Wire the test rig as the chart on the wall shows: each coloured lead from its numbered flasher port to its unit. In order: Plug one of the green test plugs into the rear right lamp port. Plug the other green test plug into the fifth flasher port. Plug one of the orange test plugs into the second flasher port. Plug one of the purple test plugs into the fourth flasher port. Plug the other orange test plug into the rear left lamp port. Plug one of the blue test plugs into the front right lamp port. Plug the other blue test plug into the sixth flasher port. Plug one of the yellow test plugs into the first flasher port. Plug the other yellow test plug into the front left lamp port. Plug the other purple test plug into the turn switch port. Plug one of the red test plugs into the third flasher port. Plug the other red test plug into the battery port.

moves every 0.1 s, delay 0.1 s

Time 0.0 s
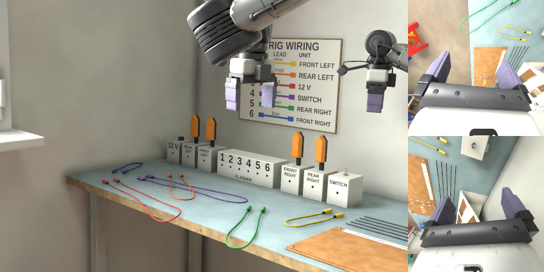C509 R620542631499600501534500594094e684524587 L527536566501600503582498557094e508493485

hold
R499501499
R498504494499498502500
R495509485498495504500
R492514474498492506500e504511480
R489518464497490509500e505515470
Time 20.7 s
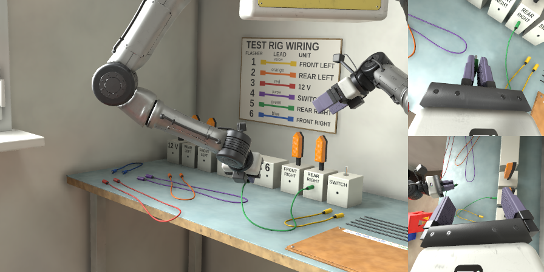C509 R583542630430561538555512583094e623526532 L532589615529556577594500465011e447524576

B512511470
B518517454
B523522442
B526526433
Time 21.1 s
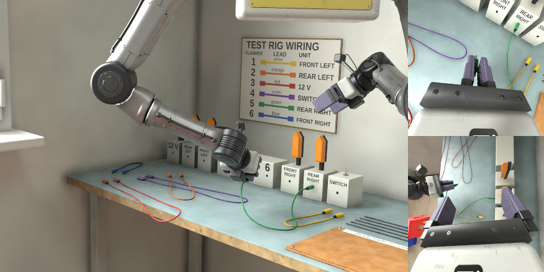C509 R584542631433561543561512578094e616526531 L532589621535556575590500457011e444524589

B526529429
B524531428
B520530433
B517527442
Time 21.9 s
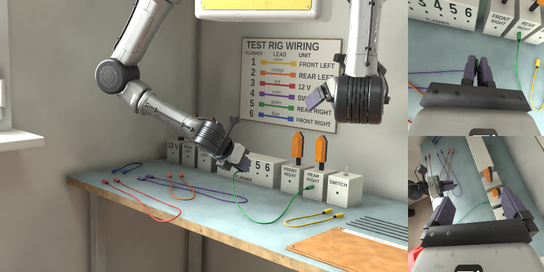C509 R583542638452561564584511552094e579526532 L531588647559556558570500429011e438524646

hold
hold
hold
hold
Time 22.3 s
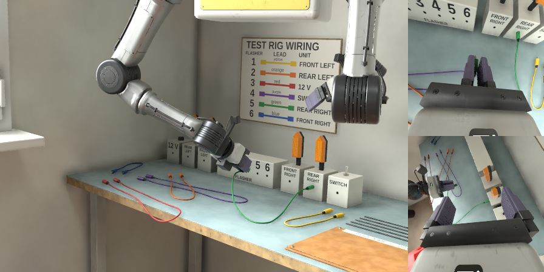C509 R584542637453561564585512552094e579526532 L532589646559556558570500428011e438524647

hold
L499501513
L498501528
L497501540
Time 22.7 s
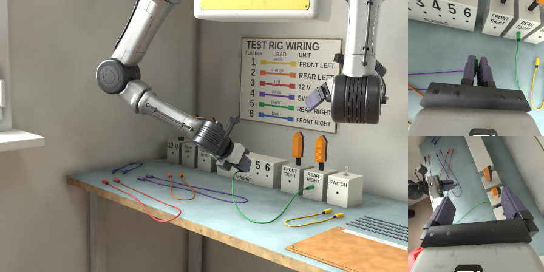C509 R584542637453561564585512552094e579526532 L532589648559556558570500428011e438523647

L497503543
L501507542
L507512540
L514517533
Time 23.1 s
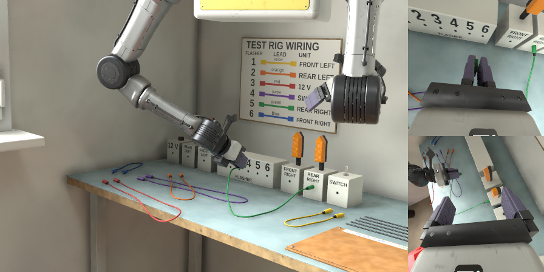C509 R583542638453561564585512552094e578526532 L531590665559556558570500428011e437520655

L517519525
L516517517
L511513511e516506505
L506507505
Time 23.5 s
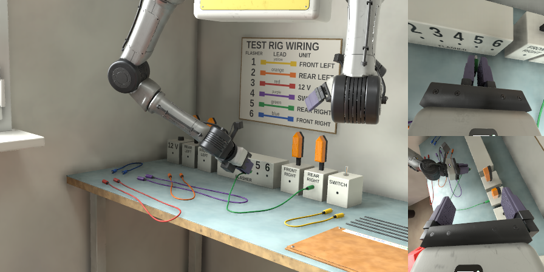C509 R584542638453561564585512552094e578526532 L537598677559556558570500428011e445523659

hold
hold
hold
L503501504
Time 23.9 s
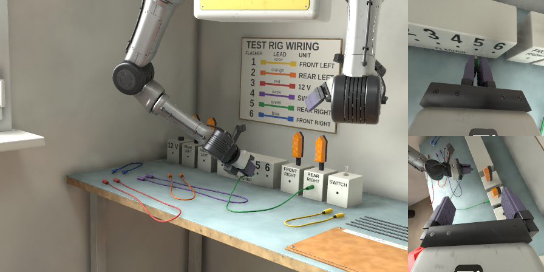C509 R584542637453561564585512552094e578526532 L538600678559556558570500428011e447524660

L506502507
L507502508
L505501505
L504500503
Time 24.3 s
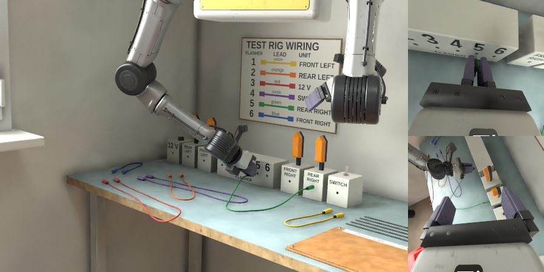C509 R584542638453561564585512552094e578526532 L540600681559556558570500428011e449524661

L504499504
L506498506
L508497508
L510497510
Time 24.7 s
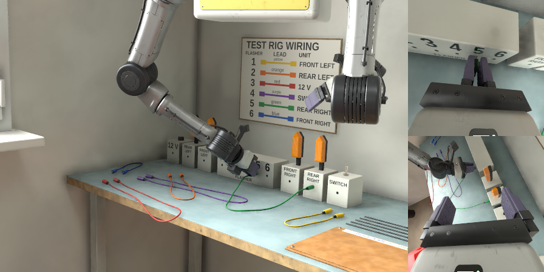C509 R583542637453561564585512552094e579526532 L541600682559557557570500428011e450524661

L511496511
L511496511
hold
hold
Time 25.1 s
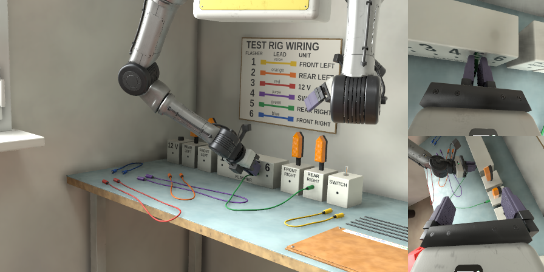C509 R583542637453561564585512552094e579526532 L543600683558558557570500428011e451524663

L507497507
L504499505
L501500502
L499501500
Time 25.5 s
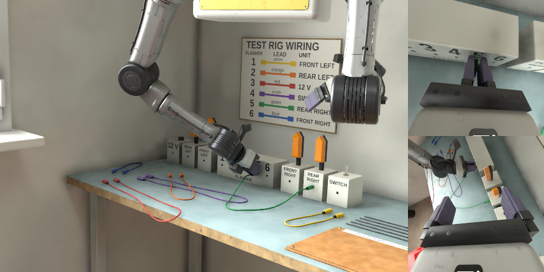C509 R583542637453561564585512552094e578526532 L543600683558558557570500428011e451524662

L498501499
L498501498
hold
hold
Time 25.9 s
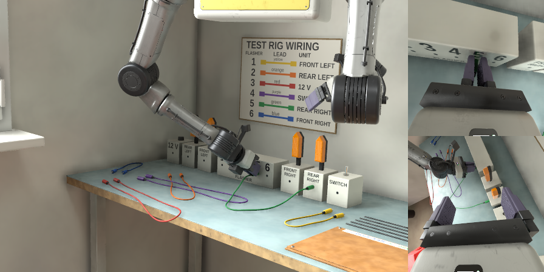C509 R584542638453561564585512552094e578526532 L543600683559556558570500428011e450524661

L498501498499500500516
hold
hold
hold
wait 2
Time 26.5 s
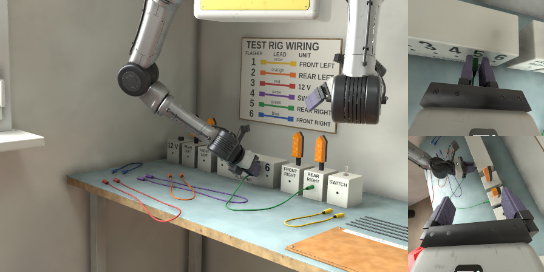C509 R584542638453561564585512552094e578526532 L542600682560556558570499428017e450524661

hold
hold
L495494496
L486482490
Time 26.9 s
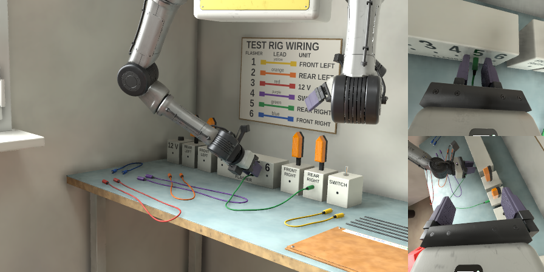C509 R584542638453561564585512552094e578526532 L542600682559556558570499428027e450524661

L474475488500497501500
L463474492500492501500
L460480500499487501500
L461491510499484501500e479488496
